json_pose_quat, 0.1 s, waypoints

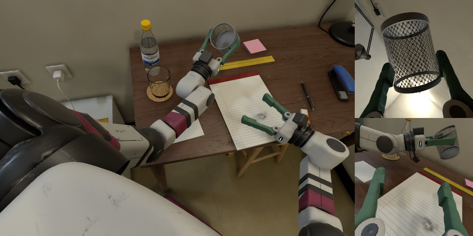R 507 22 98, 19 98 -12, 98 -19 -1, 100. L 646 226 169, 95 -3 32, 4 100 -3, 80. Camera 105 38 604, 41 28 -87, 57 -82 0
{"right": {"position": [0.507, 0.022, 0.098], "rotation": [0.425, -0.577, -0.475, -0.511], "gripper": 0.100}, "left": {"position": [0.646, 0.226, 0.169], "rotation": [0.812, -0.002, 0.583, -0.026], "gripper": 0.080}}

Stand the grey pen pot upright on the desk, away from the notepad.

{"right": {"position": [0.507, 0.022, 0.099], "rotation": [0.423, -0.575, -0.479, -0.512]}, "left": {"position": [0.657, 0.255, 0.172], "rotation": [0.819, -0.064, 0.568, 0.045], "gripper": 0.069}}
